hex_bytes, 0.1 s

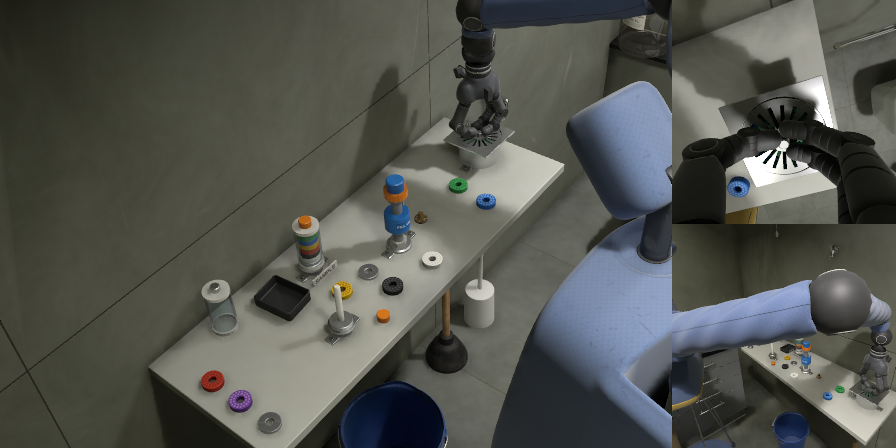R 230 1278 1700, 1 100 -1, 88 0 47, 1, tips 0 -15 159, 15 4 157, -15 14 161. Camera 1350, -6 67 74, 100 10 0

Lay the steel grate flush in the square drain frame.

8018017FC800800800FFF8007D281980080080080084C833
